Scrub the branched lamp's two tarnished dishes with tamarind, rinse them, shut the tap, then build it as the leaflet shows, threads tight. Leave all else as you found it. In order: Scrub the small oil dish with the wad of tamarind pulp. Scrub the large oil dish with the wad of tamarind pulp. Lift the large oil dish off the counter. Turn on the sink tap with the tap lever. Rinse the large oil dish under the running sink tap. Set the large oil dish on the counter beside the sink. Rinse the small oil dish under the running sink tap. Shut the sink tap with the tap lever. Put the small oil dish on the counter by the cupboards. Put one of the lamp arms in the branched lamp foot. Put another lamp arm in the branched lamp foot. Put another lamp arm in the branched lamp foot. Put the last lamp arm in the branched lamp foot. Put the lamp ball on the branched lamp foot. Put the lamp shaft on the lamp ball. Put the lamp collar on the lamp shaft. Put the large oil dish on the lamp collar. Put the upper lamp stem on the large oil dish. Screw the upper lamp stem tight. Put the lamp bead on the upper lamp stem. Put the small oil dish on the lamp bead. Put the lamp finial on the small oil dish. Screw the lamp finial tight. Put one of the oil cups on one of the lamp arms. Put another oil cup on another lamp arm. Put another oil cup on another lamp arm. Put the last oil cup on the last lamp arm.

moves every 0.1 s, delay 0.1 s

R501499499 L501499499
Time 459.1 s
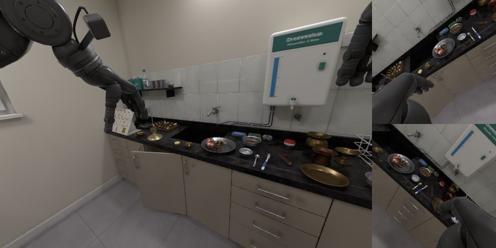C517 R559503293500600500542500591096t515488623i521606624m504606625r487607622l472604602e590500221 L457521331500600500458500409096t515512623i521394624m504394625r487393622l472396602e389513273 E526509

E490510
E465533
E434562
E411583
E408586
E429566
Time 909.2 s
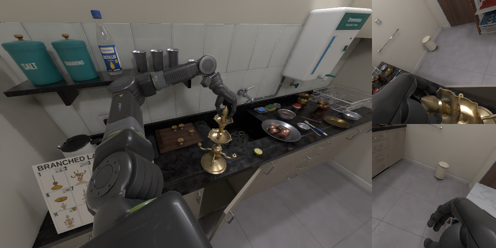C538 R621613090490594532595500530019t515530624i523564625m507564625r490540566l478539559e538556103 L539580366500600500404500529012t513466623i523433625m505444624r490458557l478459552e445549355 E557538

L501499500500516500500
L500499500500516500500i498520493r500499499
L500499499500516501500
L500499499500515501500
L500499499500516501500m501509495
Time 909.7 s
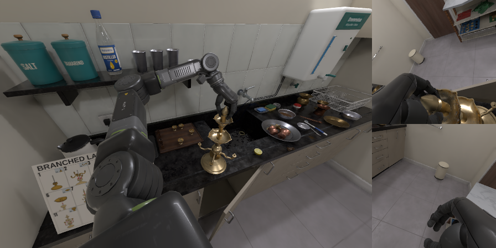C538 R621613090490594532595500530019t515530624i523564625m507564625r490540566l478539559e538556103 L539580367500600500415500552010t517465623i524433625m505447623r490457556l478458551e450548356 E557538

L500499499500516500500
L499499498500516500500
L499499498499516500500t499471486m500507496e513494502
L499499500500499500500
L499499500
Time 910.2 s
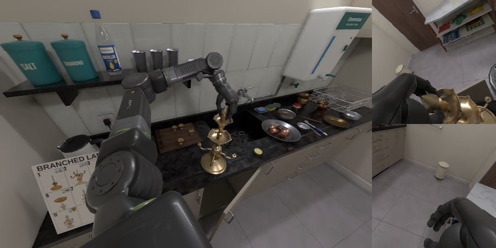C538 R621613090490594531595500530019t515530624i523564625m507564625r490540566l478539559e537556103 L539580367500600499426501568009t520465623i524433625m506449623r490457556l478458551e454546357 E557538

Lt497471487i497521492m499504498
hold
hold
hold
Lt498473487i499523492
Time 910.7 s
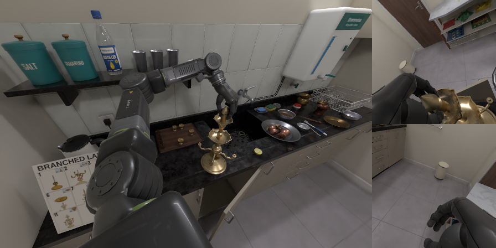C538 R621613091490594532595500530019t515530624i523564625m507564625r490540566l478539559e538556103 L539580367500600500423500563009t518464623i522432625m505448623r490457556l478458551e453547357 E557538

Lt498476490i499521493
Lt498488496i499510498m500502499
Lt500501500i499500500m500499500
Li499499500
Lt500501500i499498500m500498500
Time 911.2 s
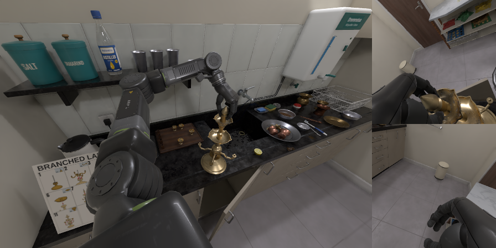C538 R621613091490594532595500530019t515530624i523564625m507564625r490540566l478539559e538556103 L539580367500600500423500563013t518467623i523430626m505447623r490457556l478458551e453547357 E557538

Lt500501500i499498500m500498500
Lt500503500i499496500m500496500
Lt499509500i501493499m500484501r500500503l501502502
Lt498509501i501495500m501480502r500501504l500501503
Li501498500m502480502r500502507l501502506
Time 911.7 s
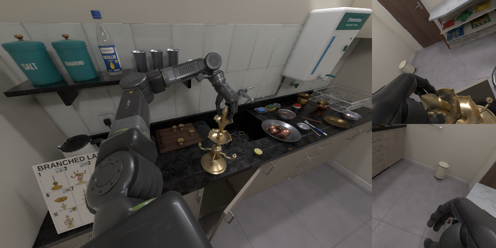C538 R621613091490594532595500530019t515530624i523564625m507564625r490540566l478539559e538556103 L539580367500600500423500564030t517474624i523423625m505433624r490458558l478460553e453547357 E557538

Lt498503501i501502500m501492501r500501504
L501500502500499500500i501504500m500501500r500499503l500500503
L501500502500497500500i501505500m500505500r500500502l500500502
L501500501500495500500i500505500r500500502l500500502
L500500501500495500500i500503500
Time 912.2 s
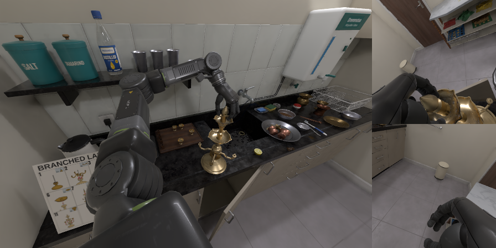C538 R621613091490594532595500530019t515530624i523564625m507564625r490540566l478539559e538556103 L539580367500600500421500561033t515477625i524428625m506429625r490459564l478461559e452547357 E557538

L500500501500495500500r500501501
L501500501500495500500r500501501
L501500501500494500500
L501500501500495500500r500500501
L500500501500495500500
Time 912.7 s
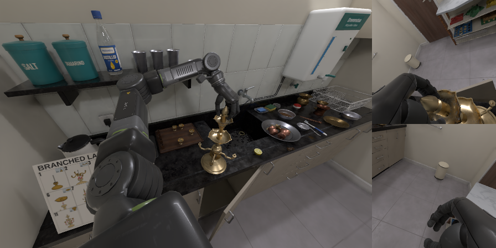C538 R621613091490594532595500530019t515530624i523564625m507564625r490540566l478539559e538556103 L539580367500600500416500554032t515477625i524430625m506429625r490460566l478461559e450547357 E557538

L500500501500495500500
L500500501500494500500
L501500501500495500500
L501500501500495500500
L501500501499495500500
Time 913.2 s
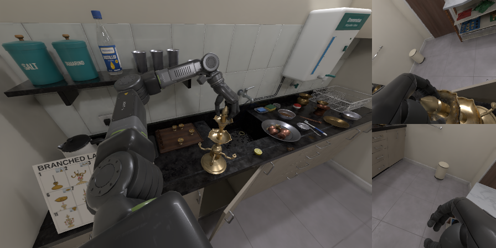C538 R621613091490594532595500530019t515530624i523564625m507564625r490540566l478539559e538556103 L539579366500600500411500546032t515477625i524430625m506429625r490460566l479461559e449548356 E557538

L500500501500494500500
L500500501500495500500
L500500500500495500500
L501500500500495500500
L501500501500495500500
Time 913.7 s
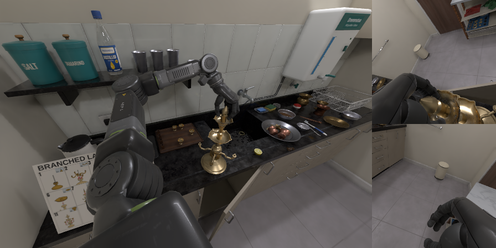C538 R621613091490594532595500530019t515530624i523564625m507564625r490540566l478539559e538556103 L539579366500600500408500538032t515477625i524430625m506429625r490460566l479461559e447549356 E557538

L500500501500495500500
L500500501500495500500
L500500501500494500500
L501500501500494500500
L501500501499495500500
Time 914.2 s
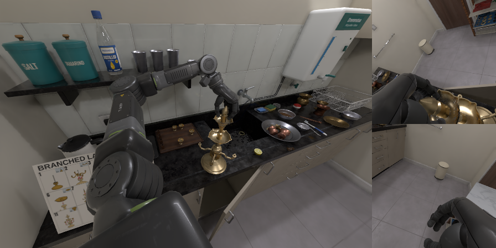C538 R621613091490594532595500530019t515530624i523564625m507564625r490540566l478539559e538556103 L539579366500600500404500529032t515477625i524430625m506429625r490460566l479461559e445549355 E557538

L500500501500495500500
L500500501500495500500
L500500501500495500500
L501500501500495500500
L501500501500495500500
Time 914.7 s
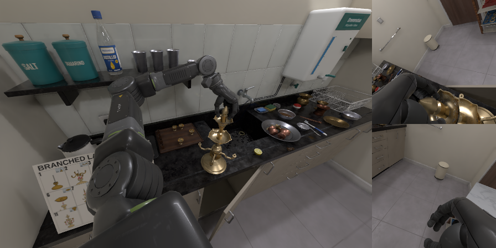C538 R621613091490594532595500530019t515530624i523564625m507564625r490540566l478539559e538556103 L539579366500600500402500521032t515477625i524430625m506429625r490460566l479461559e444550355 E557538

L501500501500495500500
L500500501500494500500
L500500501500494500500
L500500500500495500500
L501500500500495500500
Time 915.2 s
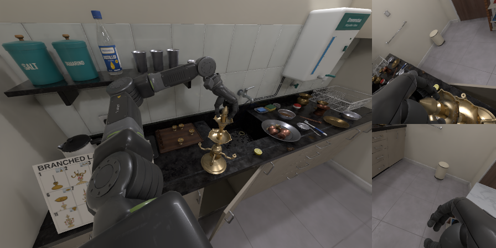C538 R621613091490594532595500530019t515530624i523564625m507564625r490540566l478539559e538556103 L539579365500600500401500512032t515477625i524430625m506429625r490460566l479461559e442550355 E557538

L501500501500495500500
L501500501499495500500
L500500501499495500500
L500500501500495501500
L500499501500494501500
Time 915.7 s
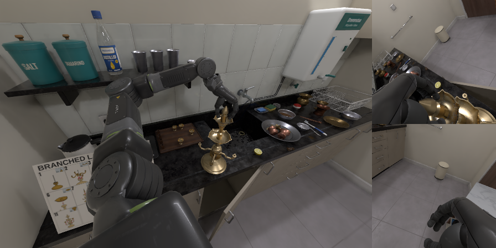C538 R621613091490594532595500530019t515530624i523564625m507564625r490540566l478539559e538556103 L539579365500600500400500503032t515477625i524430625m506429625r490460566l479461559e442550354 E557538

L501500501500495500500
L501500501500495500500
L500500501500495500500
L500500501500494500500
L500500501500494500500
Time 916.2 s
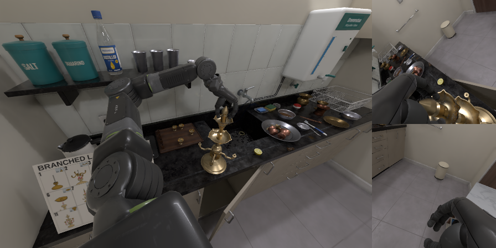C538 R621613091490594532595500530019t515530624i523564625m507564625r490540566l478539559e538556103 L539579365500600500400500494032t515477625i524430625m506429625r490460566l479461559e441550354 E557538

L501500501500495500500
L500500501500495500500
hold
hold
L501500501
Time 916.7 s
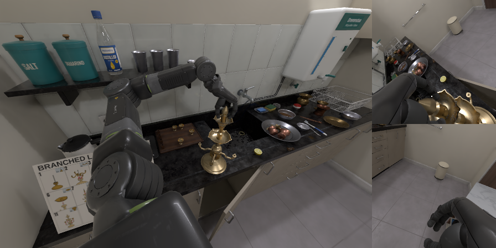C538 R621613091490594532595500530019t515530624i523564625m507564625r490540566l478539559e538556103 L539579365500600500401500488032t515477625i524430625m506429625r490460566l479461559e441551354 E557538

Lt500496500i500504500m500503501
Lt500494500i500505500m500504501
Li500505500m500505500
Lt500495500i500505500m500506500
Lt500495500i500505500m500506500
Lt500500499i500503500m500501500
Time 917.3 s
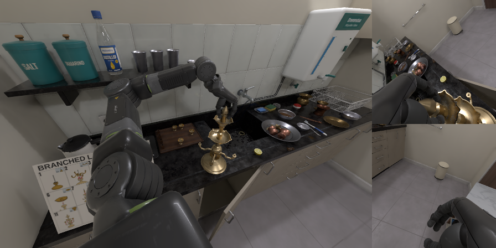C538 R621613091490594532595500530019t515530624i523564625m507564625r490540566l478539559e538556103 L539579365500600500401500488020t515471625i524436626m506435626r490460566l479461559e441551354 E557538

Lt501490497i499505498m500505497r500500499
Lt502476491i498511496m499511494r500500497l500500498
Lt504467486i497515494m499516492l501500497
Lt503475491i498511496m499512495r500500497
Li498511496r500500497l501499498
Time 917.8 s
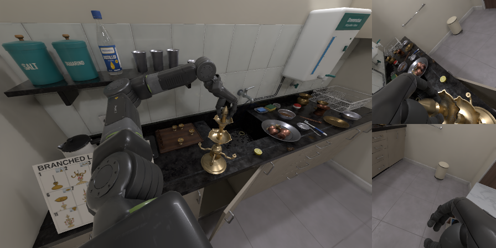C538 R621613091490594532595500530019t515530624i523564625m507564625r490540566l478539559e538556103 L539579365500600500401500488017t515469624i524438625m506436625r490460563l479461557e441551354 E557538

Lt503472489i498513495m500514494r500500497l501500498
Lt504469486i497515494m500516493r500500497l500500498
Lt504467485i497516494m500517492r500500497l500500498
Lt504470487i497514495m500515493l500500498
Lt504468485i497515494m499517492r500499497l500499498
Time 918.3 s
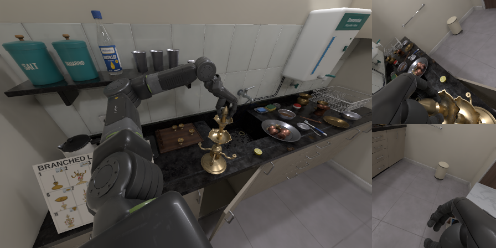C538 R621613091490594532595500530019t515530624i523564625m507564625r490540566l478539559e538556103 L539579365500600500401500488016t515468624i524438625m506436625r490460559l479460554e441551354 E557538

Lt503472488i497513495m499515494l500499498
Lt503476491i498511496m500512495l500499498
L501499502t503473489i498513495m501514494r499499499
Lt504469487i498515495m500516493l500499499
Lt503473489i498513495m500514494r500499499
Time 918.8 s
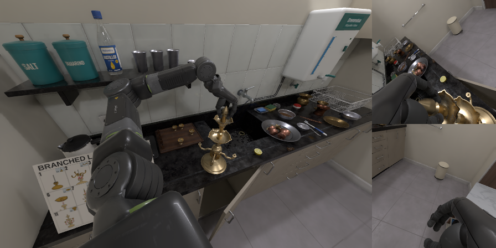C538 R621613091490594532595500530019t515530624i523564625m507564625r490540566l478539559e538556103 L539579365500600500401500488016t515468624i524438625m506436625r490458556l478459551e441551354 E557538

Lt503476491i498511496m500513495r500498499
Lt503475490i497512496m500514494
Lt503477492i497510497m499512495
L501499501500504500500t503477491
L501499502500509500500t503476491i498512496m500513495
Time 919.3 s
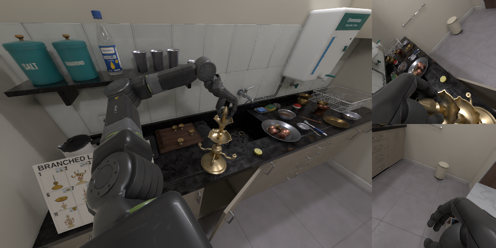C538 R621613091490594532595500530019t515530624i523564625m507564625r490540566l478539559e538556103 L539579365500600500401500489017t515468624i524438625m505436625r490457556l478458551e441551354 E557538

L502499502500513500500t503473489i498514495m500514494
L502499502500515500500t502477491i498512496m500512495
L501499501500515500500t501476491
L501499500499515500500t501472489i497513495m500513494
L501499500499515500500t500469486i497515494m500514493
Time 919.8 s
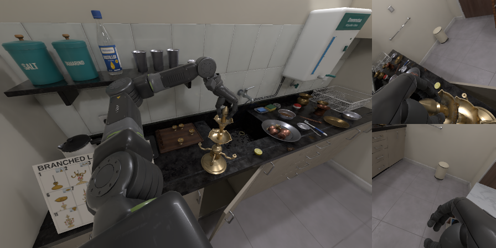C538 R621613091490594532595500530019t515530624i523564625m507564625r490540566l478539559e538556103 L539579365500600500401500513016t518468624i523438625m505437625r490457556l478458551e443550354 E557538

L501499500500516500500t499467485i498517494m500515493
L501499500500516500500i498517493
L501499500500515501500t497468485
L501499499500515501500t495468485
L501499499500516500500
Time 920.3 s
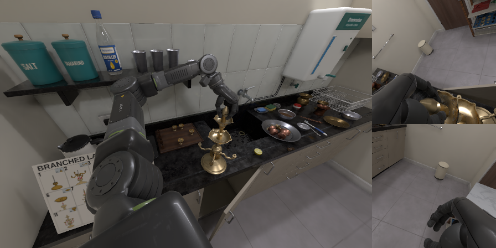C538 R621613091490594532595500530019t515530624i523564625m507564625r490540566l478539559e538556103 L539579365500600500407500537014t521467624i523438625m505438625r490457556l478458551e447549356 E557538

L501499500499513500500
L501499501499509500500t493469485i498515494
L501499501500506500500e505496501
L501499501500506500500
L501499501500506500500t491469485
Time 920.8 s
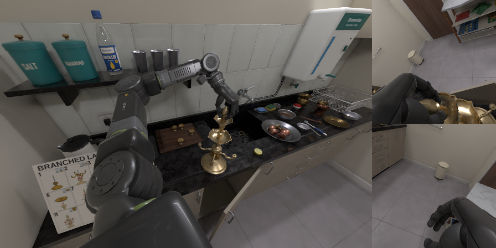C538 R621613091490594532595500530019t515530624i523564625m507564625r490540566l478539559e538556103 L539579365500600500414500551013t522467623i524439625m505438624r490457556l478458551e449548356 E557538

L501499501500506500500
L501499501500505500500t490469485
L501499501500505501500
L501499501500506501500t488470485
L502499501500506500500
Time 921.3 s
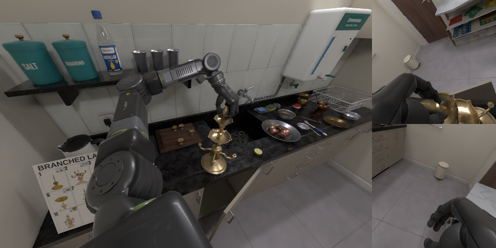C538 R621613091490594532595500530019t515530624i523564625m507564625r490540566l478539559e538556103 L539579365500600500418500558013t521467623i524440624m505438624r490457556l478458551e451548357 E557538

L502499502500506500500
L502499502500506500500t487470485i497512495
L502499502500508501500
L502499502500512501500
L502499502500512501500
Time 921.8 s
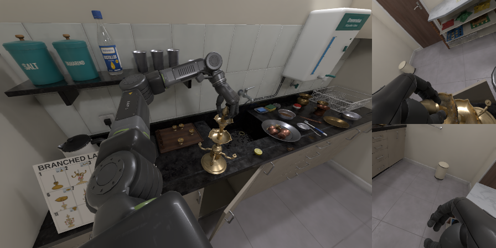C538 R621613091490594532595500530019t515530624i523564625m507564625r490540566l478539559e539556103 L539579365500600500426500567012t522466623i523440624m505438625r490457556l478458551e454548358 E557538

L502499502500510500500
L501500501500499500500
hold
hold
hold
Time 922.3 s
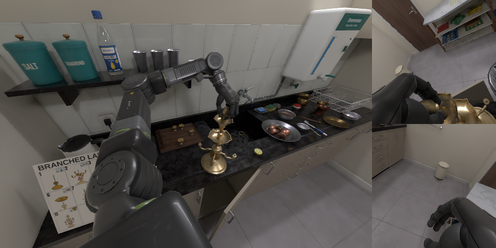C538 R621613091490594532595500530019t515530624i523564625m507564625r490540566l478539559e539556103 L539579365500600501427500569012t521466623i523441624m505438625r490457556l478458551e454548358 E557538

hold
L501500501500500500500
hold
hold
Li499511496m501515492
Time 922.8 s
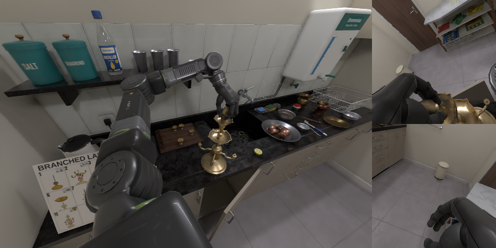C538 R621613091490594532595500530019t515530624i523564625m507564625r490540566l478539559e539556103 L539579364501600501427500568012t521466623i523441624m505438625r490457556l478458551e454548358 E557538

hold
Lt493480492i499507498m500511495
Lt497495499i499501500m500503500
Lt500501500i499499500m500499500
Lt499501500i499498500
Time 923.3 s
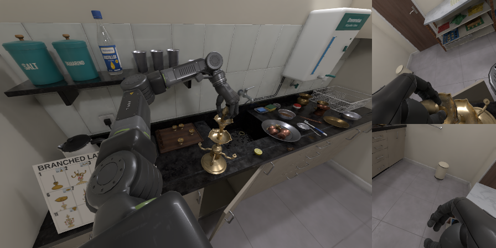C538 R621613091490594532595500530019t515530624i523564625m507564625r490540566l478539559e538556103 L539579364501600501427500568014t522468624i523441624m505437625r490457556l478458551e454548358 E557538

Lt498501500i500497500m500498500
Lt498502500i500497500m500497500
Lt496508500i500492500m500493500r500501502l500501501
Lt494509500i500492501m501494500r500504504l501503503
Lt493508500r500501505l500501504
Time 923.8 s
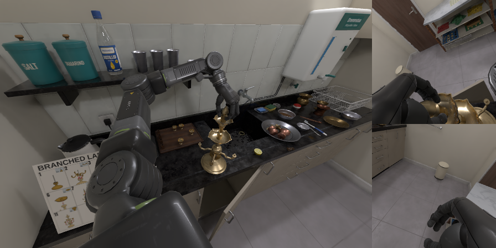C538 R621613091490594532595500530019t515530624i523564625m507564625r490540566l478539559e538556103 L539579364501600501427500569029t519475624i523433624m505430625r490458557l478459552e454548358 E557538

Lt496503500r500501503l500501503
Lt499500500r500500506l501501506
Li501499500
Lr500500504
Lr500500502
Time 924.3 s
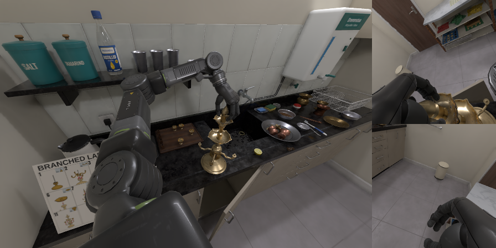C538 R621613091490594532595500530019t515530624i523564625m507564625r490540566l478539559e538556103 L539579364500600501427500569033t515477624i524430625m506429625r490459565l479461559e454548358 E557538

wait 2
L501491502
L501478502500500501500
L502465502
L501460502t500502500i500497500m501498500
L503469507500495499500t500506500i500493500m501494500
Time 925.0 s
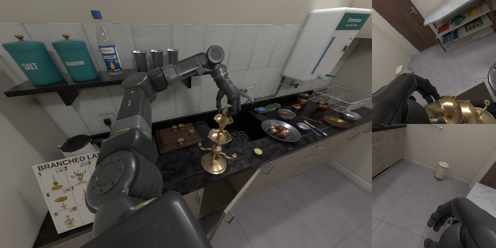C538 R621613091490594532595500530019t515530624i523564625m507564625r490540566l478539559e538556103 L539570365500600501427499569033t515477624i524429625m506429625r490460566l479461559e457545358 E557538

L506484515501489499500
L509501522502483499500
L510509525502480499500
L510514525502479499500e493502499
L510515525503479498500e493501499
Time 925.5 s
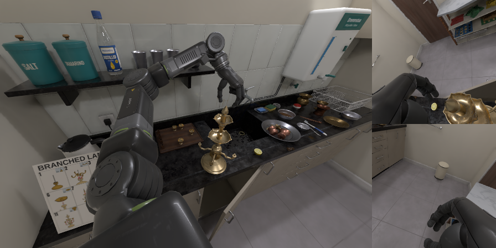C538 R621613091490594532595500530019t515530624i523564625m507564625r490540566l478539559e538556103 L542566373501600503413499550045t515483624i524423625m507423625r490460566l479461559e457544358 E557538

L510515525504480498500
L509515525504480499500
L507515525503480499500
L506516525503479499500
L503517526503479499500
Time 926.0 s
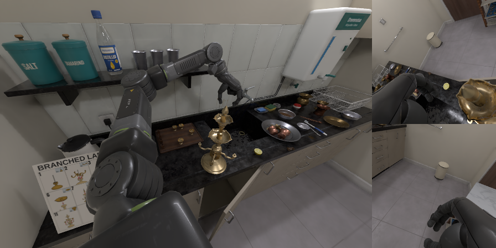C538 R621613091490594532595500530019t515530624i523564625m507564625r490540566l478539559e538556103 L546573384501600508402499518045t515483624i524423625m507423625r490460566l479461559e455545358 E557538

L501517526503479500500
L499517526503479501500
L497517526504480501500
L495518526504480501500
L493519527503479501500
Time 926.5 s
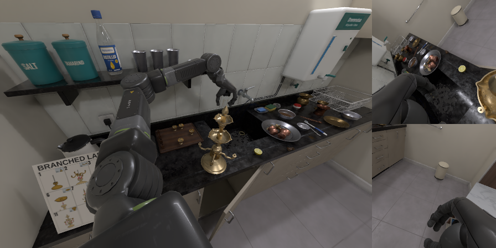C538 R621613091490594532595500530019t515530624i523564625m507564625r490540566l478539559e538556103 L545581397496599513401499483045t515483624i524423625m507423625r490460566l479461559e454547358 E557538

L491519527503479501500e499500500
L489519528503480501500
L487520527503480501500
L486523526502480502500
L486525525502479502500
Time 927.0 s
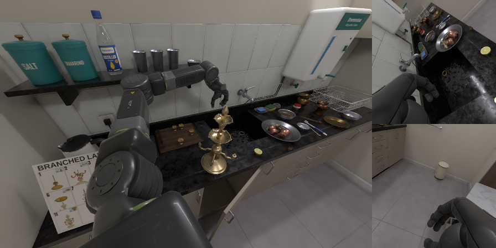C538 R621613091490594532595500530019t515530624i523564625m507564625r490540566l478539559e538556103 L539591409490598515413498450045t515483624i524423625m507423625r490460566l479461559e453548358 E557538

L486526523503479502500
L485528521503479502500
L484530520503480502500
L483532519502480502500
L482534517502480503500e509503502
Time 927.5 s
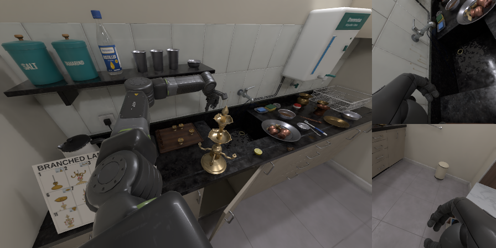C538 R621613091490594532595500530019t515530624i523564625m507564625r490540566l478539559e538556103 L531604419481597513436498423045t515483624i524423625m507423625r490460566l479461559e455551358 E557538

L482537515502479503500
L482539514502479503500
L481541512502479503500
L480542511502480503500
L479543510502480503500
